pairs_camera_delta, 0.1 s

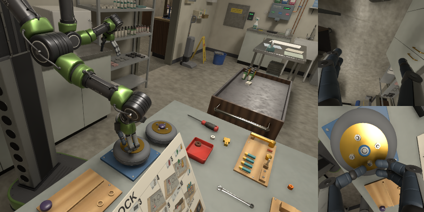R -130 166 817, -7 87 49, 63 42 -66, 18, tips 0 -18 130, 12 17 131, -12 17 130. L -361 -401 1503, -5 79 61, -91 -28 29, 126, tips 0 75 145, 12 -74 147, -12 -74 147. Base. Camera 648, 12 -86 -50

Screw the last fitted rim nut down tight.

R: position x=+4 y=+0 z=-1 rotation rx=+2.2 ry=-31.7 rz=-18.1 grip=-1 thumb thumb_x=+0 thumb_y=+1 thumb_z=+0 index index_x=+0 index_y=+0 index_z=+0 middle middle_x=+0 middle_y=+0 middle_z=+0 | L: rotation rx=+0.0 ry=+0.0 rz=-0.1 | base forward=+0 left=+0 turn_left=+0.0
